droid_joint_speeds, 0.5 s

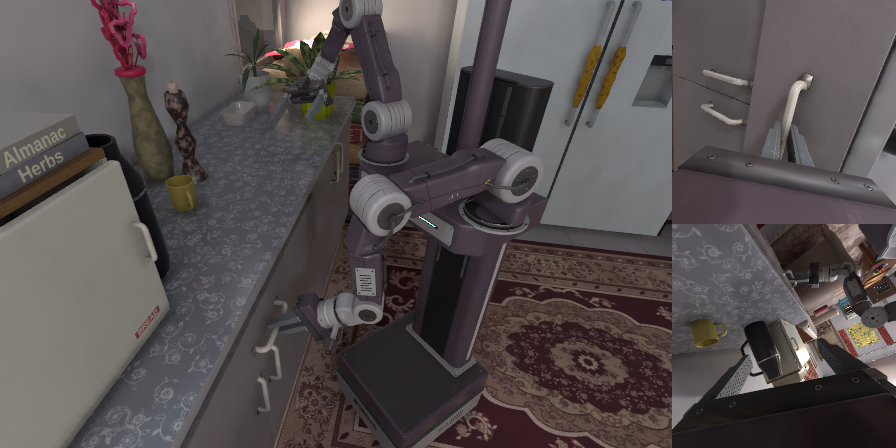R joints 92 22 117 48 93 45, 251 -386 455, 77 52 -39, -47 86 21, 110. L joints -11 86 100 148 65 -94, 510 -34 76, 61 -62 -50, 35 -36 87, 13. Torso joints 681. Camera 736 564 819, -46 -68 -57, -83 56 1

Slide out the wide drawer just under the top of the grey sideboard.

[-0.01, 0.01, -0.02, 0.01, 0.00, 0.01, 0.00, 0.47, 0.06, 0.48, -0.31, 0.35, -0.44, 1.00, 0.000]
